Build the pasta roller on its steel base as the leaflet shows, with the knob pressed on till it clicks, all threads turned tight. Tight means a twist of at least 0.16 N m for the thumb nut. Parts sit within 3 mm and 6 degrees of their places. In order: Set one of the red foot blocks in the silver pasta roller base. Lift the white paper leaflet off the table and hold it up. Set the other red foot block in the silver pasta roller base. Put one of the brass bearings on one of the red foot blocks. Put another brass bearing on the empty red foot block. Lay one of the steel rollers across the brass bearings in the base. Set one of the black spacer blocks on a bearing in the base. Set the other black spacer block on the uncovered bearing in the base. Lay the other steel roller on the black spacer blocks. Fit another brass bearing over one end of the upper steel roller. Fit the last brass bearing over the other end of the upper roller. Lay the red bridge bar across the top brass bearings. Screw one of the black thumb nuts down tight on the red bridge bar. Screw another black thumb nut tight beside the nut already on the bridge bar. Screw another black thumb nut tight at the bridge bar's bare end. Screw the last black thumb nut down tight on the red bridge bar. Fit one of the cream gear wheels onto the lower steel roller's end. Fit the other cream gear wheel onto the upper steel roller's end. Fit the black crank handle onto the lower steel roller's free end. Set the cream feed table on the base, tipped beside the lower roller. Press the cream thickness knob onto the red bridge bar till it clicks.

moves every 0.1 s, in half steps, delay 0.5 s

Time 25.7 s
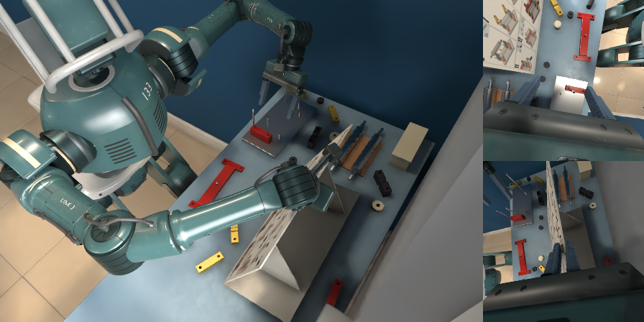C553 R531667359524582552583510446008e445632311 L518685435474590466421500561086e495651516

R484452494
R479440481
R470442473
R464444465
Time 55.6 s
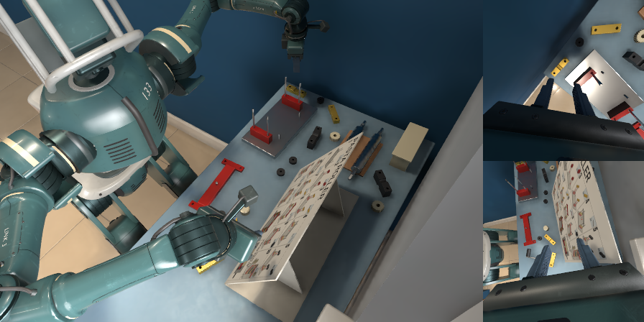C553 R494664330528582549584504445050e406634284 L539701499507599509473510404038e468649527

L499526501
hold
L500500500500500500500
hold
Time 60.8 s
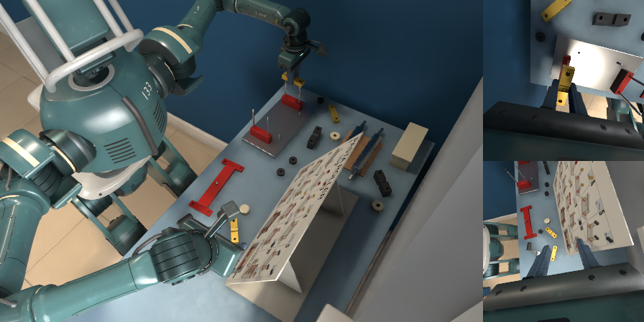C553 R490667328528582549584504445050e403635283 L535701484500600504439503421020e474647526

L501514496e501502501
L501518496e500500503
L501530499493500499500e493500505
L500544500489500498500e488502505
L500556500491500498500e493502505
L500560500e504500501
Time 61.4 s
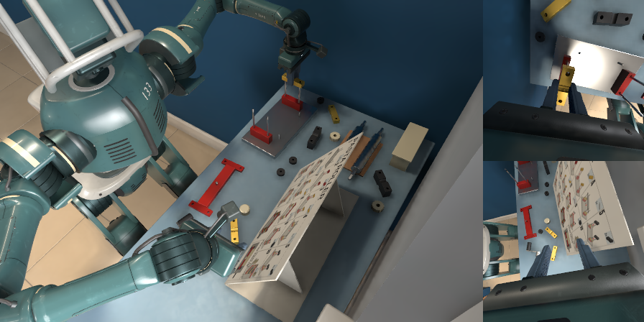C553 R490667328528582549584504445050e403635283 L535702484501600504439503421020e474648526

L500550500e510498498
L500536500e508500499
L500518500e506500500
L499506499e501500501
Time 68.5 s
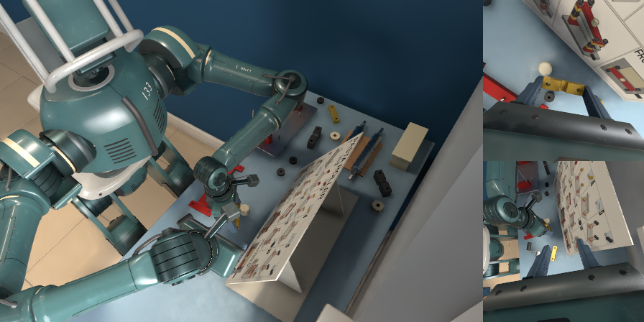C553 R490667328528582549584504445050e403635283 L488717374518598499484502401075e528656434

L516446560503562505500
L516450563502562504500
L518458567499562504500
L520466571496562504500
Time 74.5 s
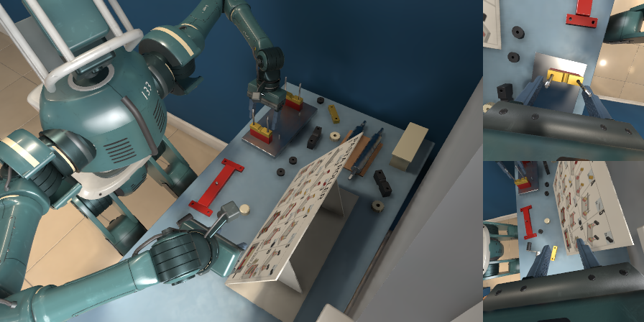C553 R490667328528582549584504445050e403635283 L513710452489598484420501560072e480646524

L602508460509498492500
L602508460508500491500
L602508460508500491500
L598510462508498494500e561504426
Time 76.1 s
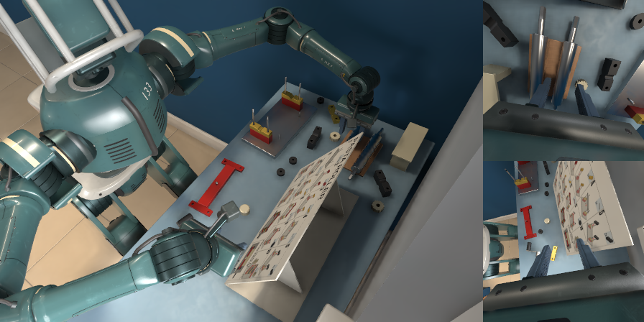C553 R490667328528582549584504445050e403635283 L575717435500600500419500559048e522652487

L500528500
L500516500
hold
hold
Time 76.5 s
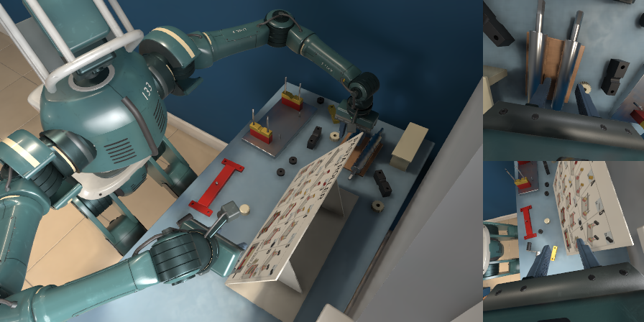C553 R490667328528582549584504445050e403635283 L576725436500600500418500558048e522655485

L500498500500500500471
hold
L500500500
hold
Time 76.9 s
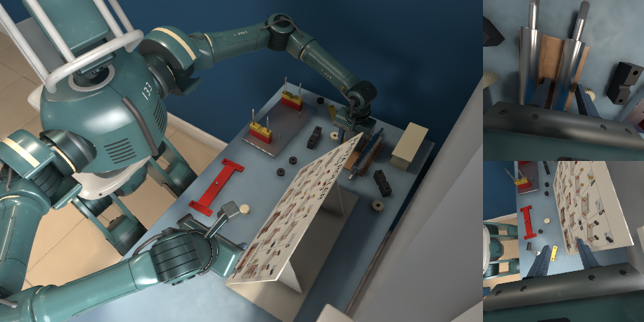C553 R490667328528582549584504445050e403635283 L576729436500600500418500558048e522656485

hold
hold
hold
hold
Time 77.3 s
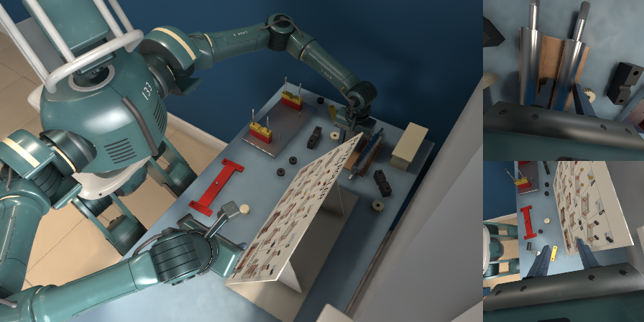C553 R490667328528582549584504445050e403635283 L576729436500600500418500558030e522656485

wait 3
L500502500
hold
hold
L496478502
L489450506
L474426511
L456416520
L448416523500502500500
L443420525
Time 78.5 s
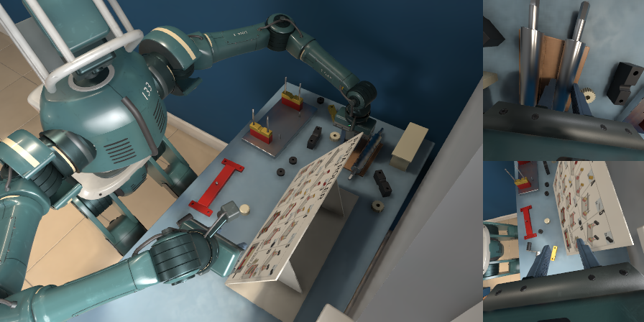C553 R490667328528582549584504445050e403635283 L576729436500600500418500558030e522655485

L439426526
L435430528
L428442533500502500500
L423452536
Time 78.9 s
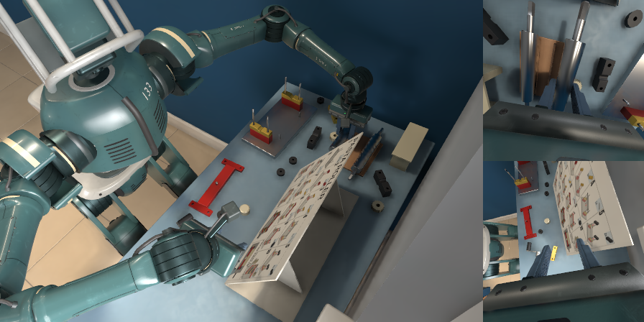C553 R490667328528582549584504445050e403635283 L569714439500600500419500558030e517651495

L417464539
L414476539
L412488539499502501500
Re500500500 L410498541e423510547
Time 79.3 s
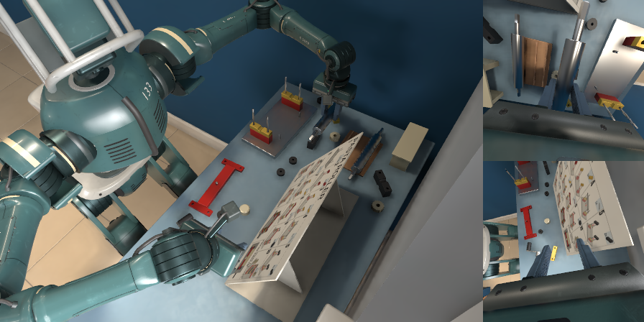C553 R490667328528582549584504445050e403635283 L553697446501600500419501559030e508648506

L412512539e417514542
L421528534500502500500e419508537
Re500500500 L448556523e439502523
L475576510e469498510
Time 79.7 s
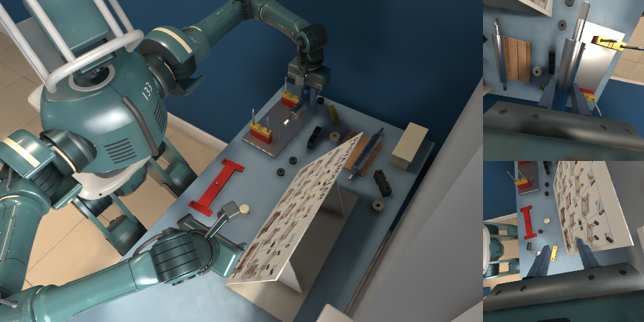C553 R490667328528582549584504446050e403635283 L535692455501600500420501560030e494647517

L493570502499500501500e493494505
L497552500e503496500
L500524500e504498501
L499504501e500500500
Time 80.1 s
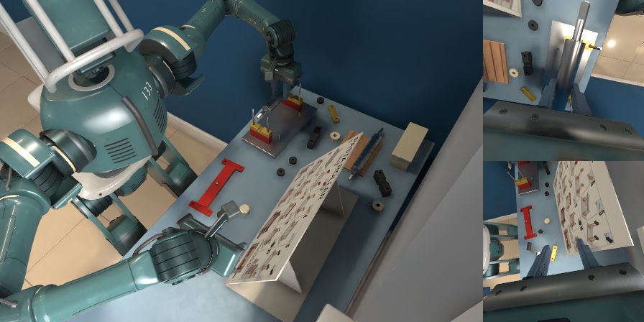C553 R490667328528582549584504445050e403635283 L520698462501600500421501561030e477649525

L500496500e499500501
Le500500500
hold
hold
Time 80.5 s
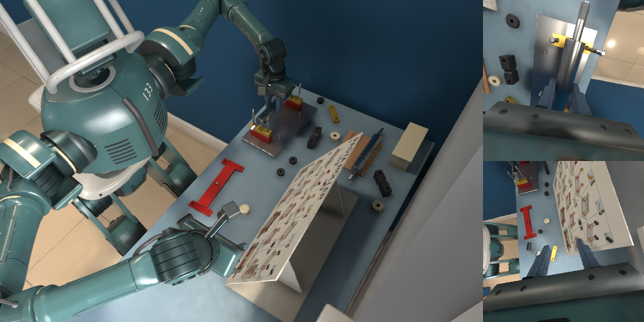C553 R490667328528582549584504445050e403636283 L518712462501600499421501561030e477648525

L509500511
L517504520500502500500
L514514518
L509522508
L503520503
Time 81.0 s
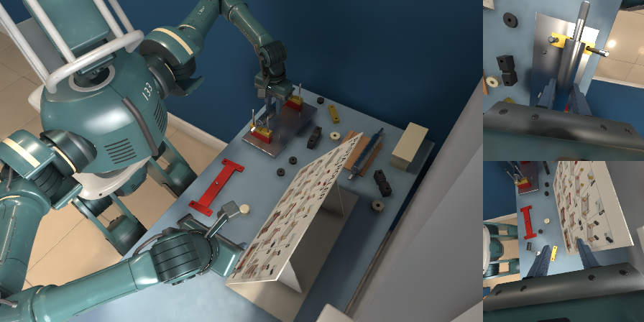C553 R490667328528583549584504445050e403636283 L518712462501600499421501561030e477648525

L500514500
L500508500
L500504500
hold
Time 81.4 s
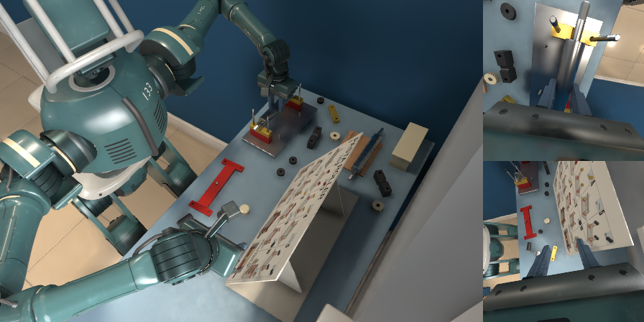C553 R490667328528582549584504445050e403636283 L521715466501600499421501561030e476648525

hold
L499504499500500500511
hold
L500502500
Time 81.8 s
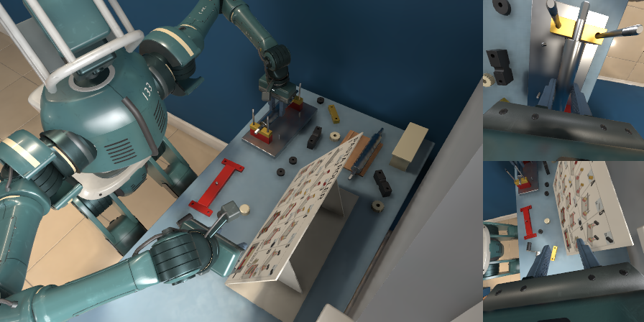C553 R490667328528582549584504445050e403635283 L521718466501600499421501561030e477647525

hold
L500486500
L500460500e490506505
L515446489497496500500e504512498
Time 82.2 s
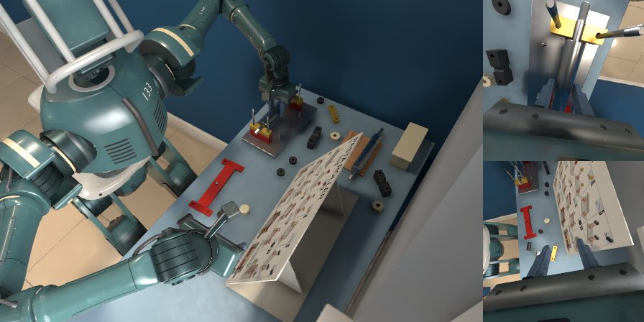C553 R490667328528582549584504445050e403636283 L521719466501600499421501561041e477647525

L541446472494492500497
L565462454492484501500
L580486440487478499500
L584504435483474498500
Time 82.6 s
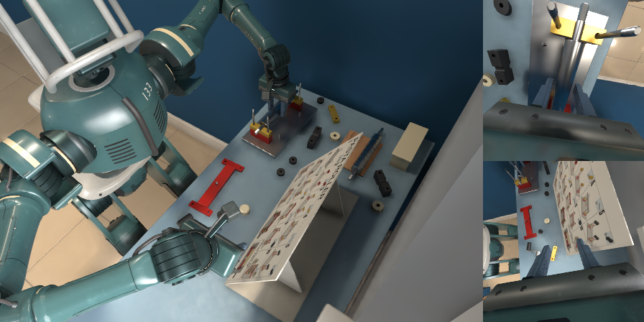C553 R490667328528582549584504445050e403635283 L521715466501600499421501561041e476648525

L583512437482470500500
L580514440480470501500
L579514441480470501500
L576514444480470501500
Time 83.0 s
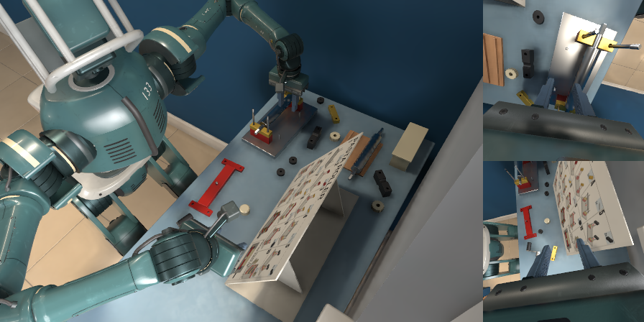C553 R490667328528582549584504445050e403635283 L534707456501600493415505552038e488649520

L575514443479470503500
L575514443480472504500
L577514443480472504500e547502450
L579514441479472505500e549500445
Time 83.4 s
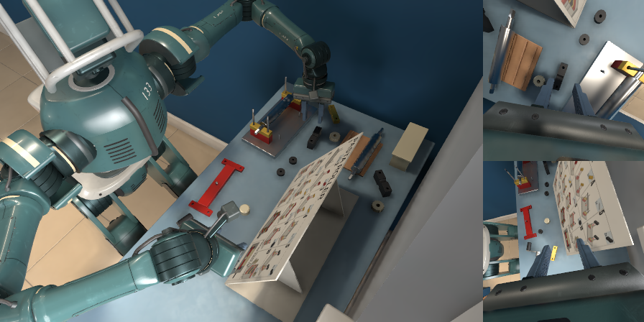C553 R490667328528583549584504445050e403635283 L554710441504597477404510527038e501649512

L583514440481472507500
L584516438482474508500
L583520437483476507500
L568526445486482504500
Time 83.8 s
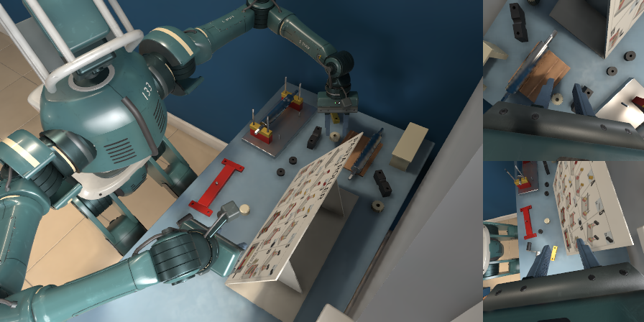C553 R490667328528582549584504445050e403635283 L568712430506594465401509508038e512650501

L543532458493490502500
L521526476497496500500
L508512491
hold
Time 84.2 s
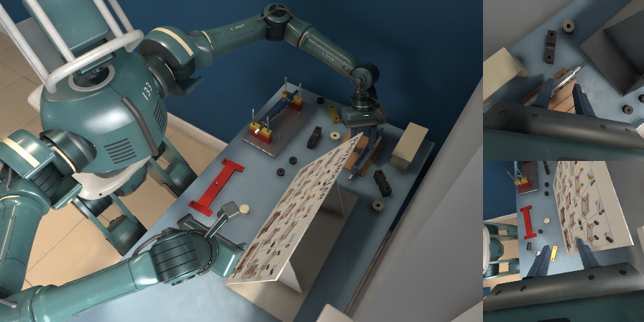C553 R490667328528582549584504445050e403635283 L586715416508588454401502487038e522652485

hold
hold
L505514494
L509530487
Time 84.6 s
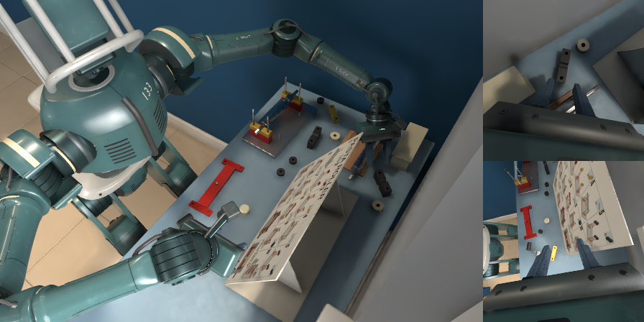C553 R490667328528582549584504445050e403635283 L592720410509587451402500483038e526656476

L507538480
L504536480
L505530483
L503522487
L501512493
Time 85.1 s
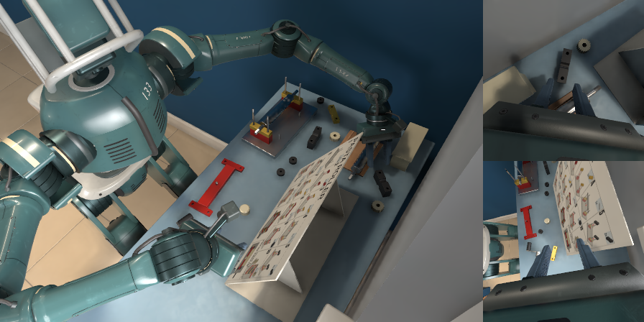C553 R490667328528582549584504445050e403635283 L593722409509587451402500483038e526657474

hold
hold
L500500500500500500472
hold
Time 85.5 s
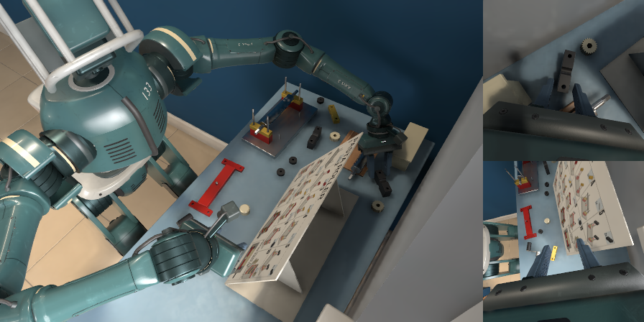C553 R490667328528582549584504445050e403635283 L594730405509587451402500483038e527661468

hold
hold
hold
hold
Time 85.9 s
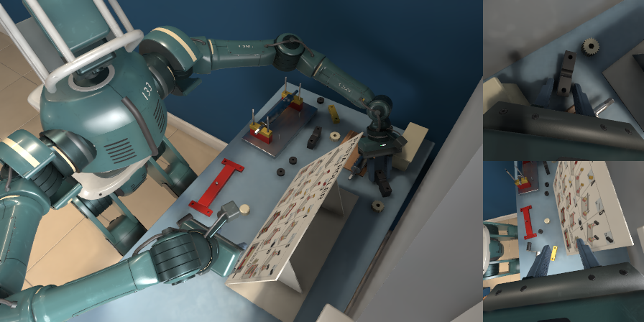C553 R490667328528582549584504445050e403635283 L594731405509587451402500483033e527661468

hold
hold
L493476507501504499500
L487450518505512497500
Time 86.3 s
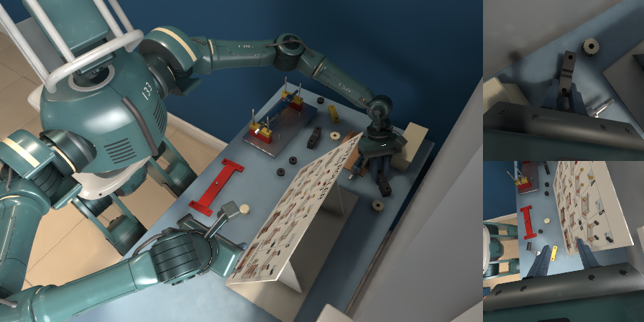C553 R490667328528582549584504445050e403635283 L594731405509587451402500483020e527661468

L474430536512526492500
L461422551518542489500
L454420561521552489500
L453424562522558490500
Re500500500 L454428561522562493500e485462532
L455430557521564495500
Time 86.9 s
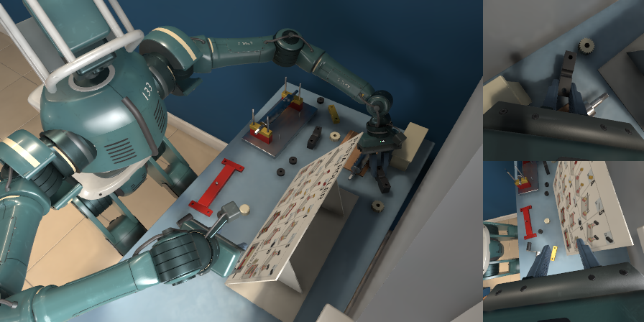C553 R490667328528582549584504445050e403635283 L592724407508588453401503489020e526656475

L458432554518564497500
L458436554518564500500
L456438552516564503500
L452442551514564505500
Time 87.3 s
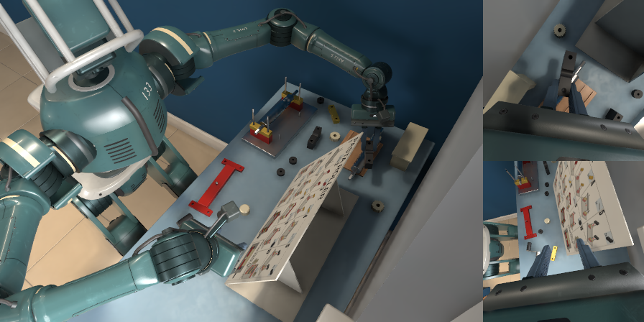C553 R490667328528582549584504445050e403635283 L582707420500594466405510530020e522647485

L445450547512566508500
L435458544512566511500
L423472539509564514500
L415484532507564517500
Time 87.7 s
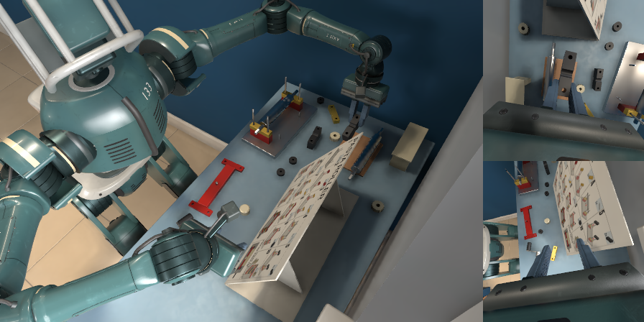C553 R490667328528582549584504445050e403635283 L572692432489598482430505572020e520643490

L408498522504564520500
L405512514504564522500
L400522513503562524500e484500518
L397528510502560525500e485496516
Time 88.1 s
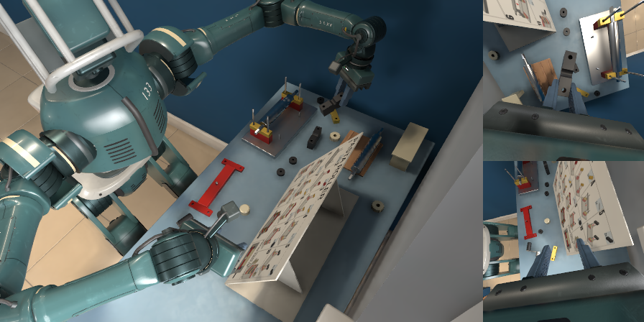C553 R490667328528582549584504445050e403635283 L559682442480598499472495596020e516642495

L396532506500556527500
L401536506500548527500
L427536504498532520500
L455534503498518511500
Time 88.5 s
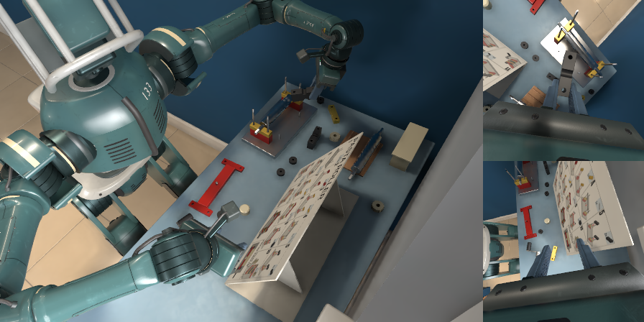C553 R490667328528582549584504445050e403635283 L536684447469594517526491596020e513643500

L479522500
L493506499500502503500
hold
L500500500
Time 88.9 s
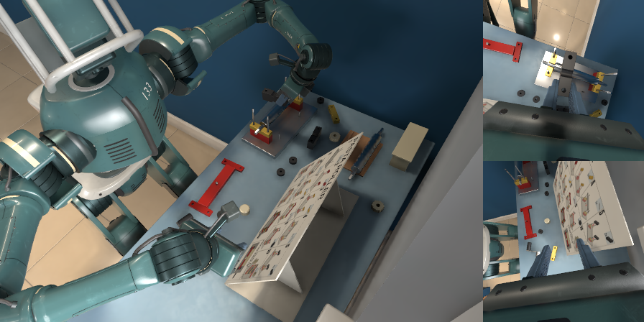C553 R490667328528582549584504445050e403635283 L517691449462588529559499581020e510645503

hold
hold
L494502492503500500500
L488506484504502501500
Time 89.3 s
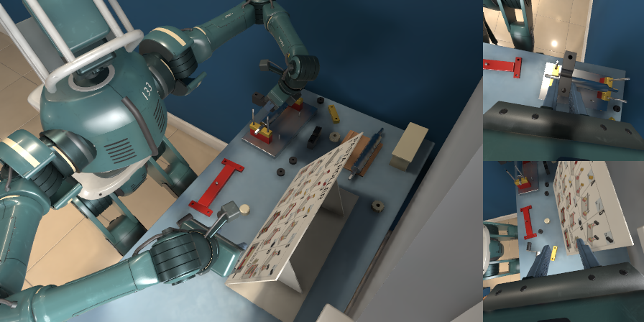C553 R490667328528582549584504445050e403635283 L514694449461587530561500579020e510645503

L485510481506502500500
L486510485506500500500
L492510491504500501500
L497512495
L499514499
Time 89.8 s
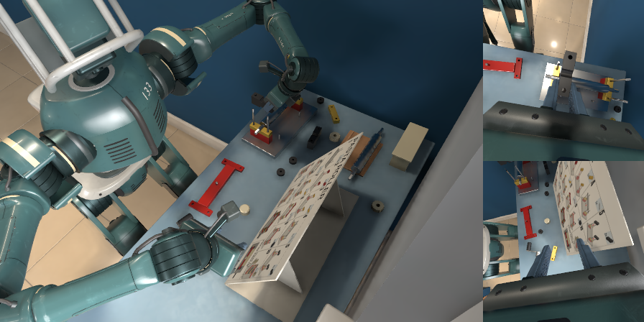C553 R490667328528582549584504445050e403635283 L512695447461586532562499579020e512645501

L500516500
L501512499
L501508496
hold
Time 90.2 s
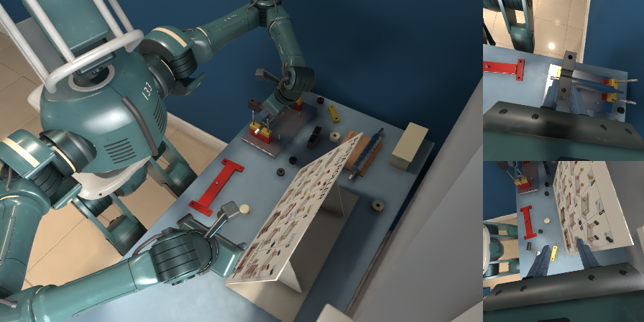C553 R490667328528582549584504445050e403635283 L511697445461585534562497578020e514645498

hold
L499500499500500500500
hold
hold
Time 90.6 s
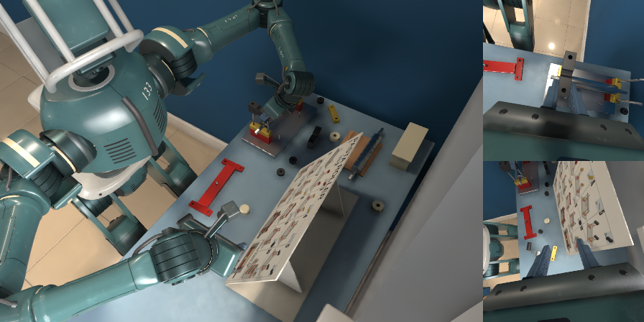C553 R490667328528582549584504445050e403635283 L511700445461585535562497578020e515645498

L500506497
L501510496
L501514496
L501518496
L500526497493500499500
L500534497489500498500
L499542499
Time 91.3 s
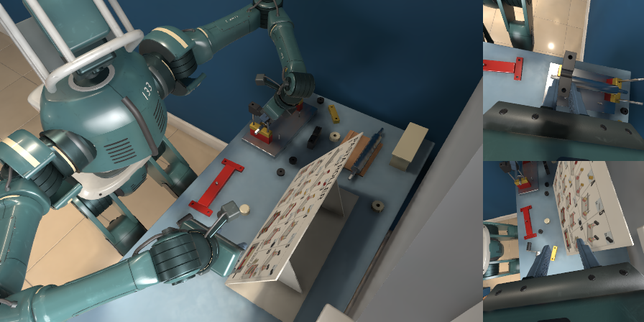C553 R490667328528582549584504445050e403635283 L511701445461585535562496578020e515646498

L499548499497500500500
L500540500e507502495
L500528500e505500497
L501514501e503502497
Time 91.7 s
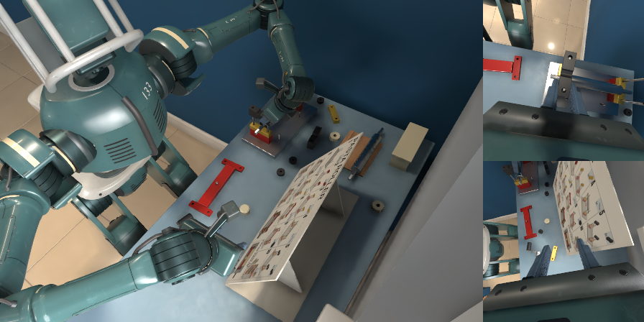C553 R490667328528582549584504445050e403635283 L511706445461586533562498578020e514647499

L501510501e503502500
hold
hold
L500506500
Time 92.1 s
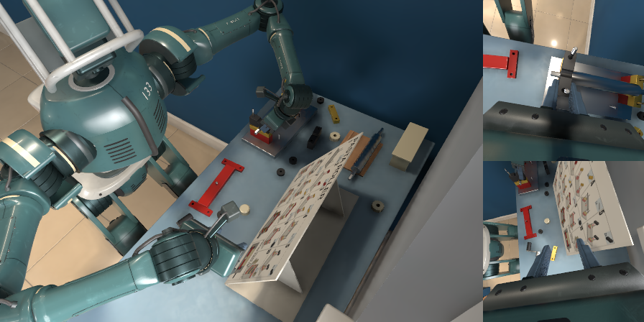C553 R490667328528582549584504445050e403635283 L511714445461587531562500578020e515648498

L500504500500500500510
L500502500500500500509
hold
hold
L501496499
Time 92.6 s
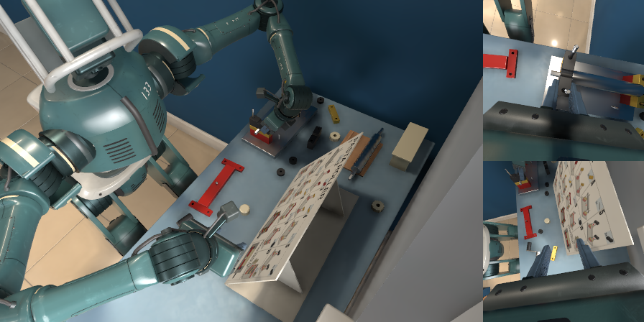C553 R490667328528582549584504445050e403635283 L511714445461587531562500578020e515648498

L512476492
L529460486499500499522
L562470488497496492500
L595490496492490485540
L611510502486486480500
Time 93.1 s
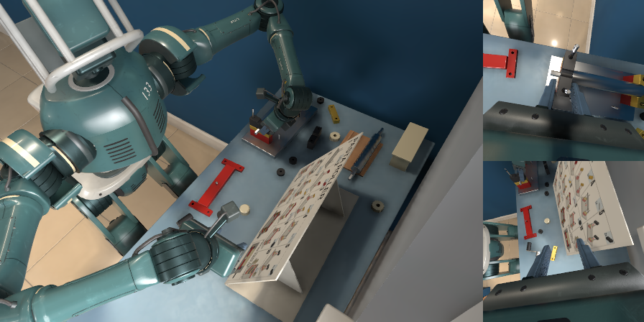C553 R490667328528582549584504445050e403635283 L511715445461587531562500578029e515648498

L611524505484484475540
L608534508484484475535
L600538508486486480500
Re500502500 L569542510491490486500e505500494
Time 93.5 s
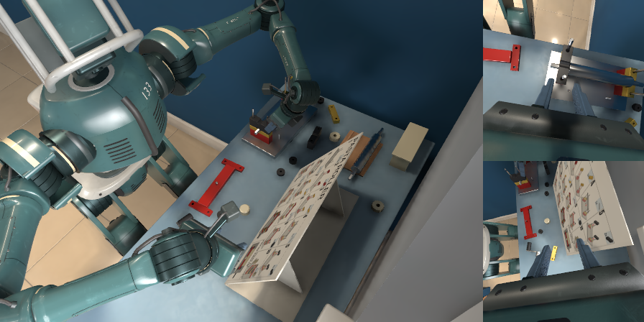C553 R490667328528582549584504445050e403635283 L524709442465590526559499581050e516646496

L533540508495496490500
L513524503
hold
L500502500500500500500
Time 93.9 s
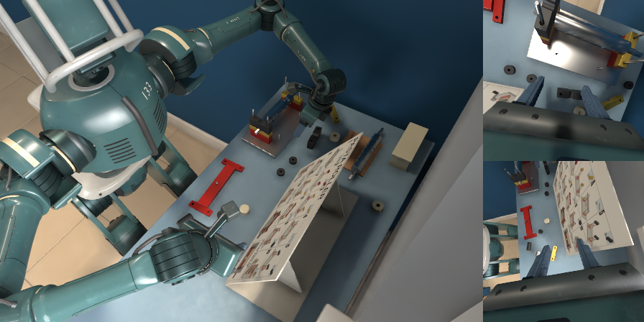C553 R490667328528582549584504445050e403635283 L545714443477596514550500587081e516648496

hold
L497504500
L496516502500498500500
L495530503
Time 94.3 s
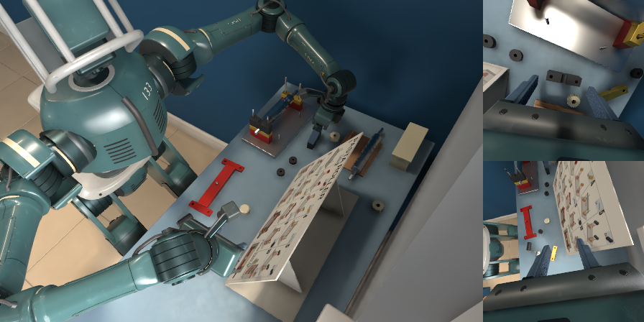C553 R490667328528582549584504445050e403635283 L552720445482598510547500588094e516648496

L495538503
L493540505
L495534503
L496524502
L496512502
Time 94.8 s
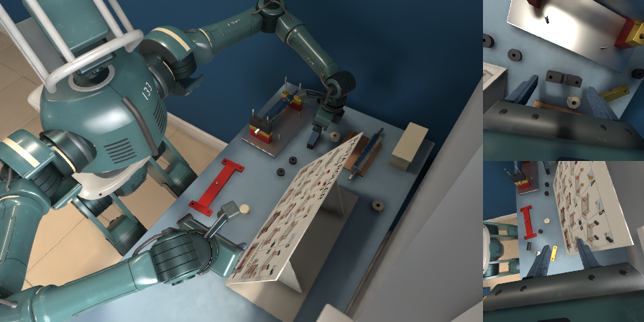C553 R490667328528582549584504445050e403635283 L551723445482598510547500588094e516648496

hold
L500500500
L500500500500500500471
hold
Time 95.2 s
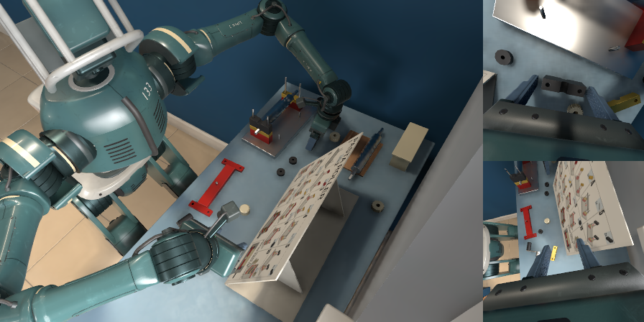C553 R490667328528582549584504445050e403635283 L550731446482598510547500588094e517650495

L500500500
hold
hold
hold
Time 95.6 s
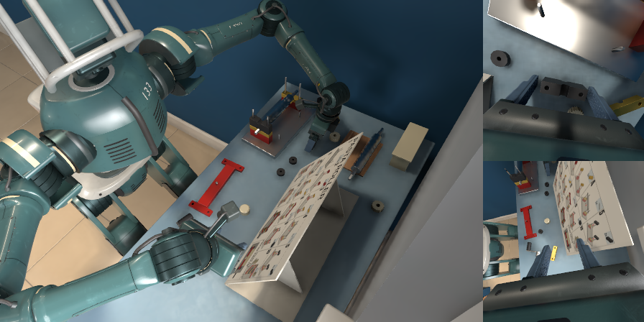C553 R490667328528582549584504445050e403635283 L550732446482598510547500588088e517650495

hold
hold
L499476504500496500500
L498450509500488500500
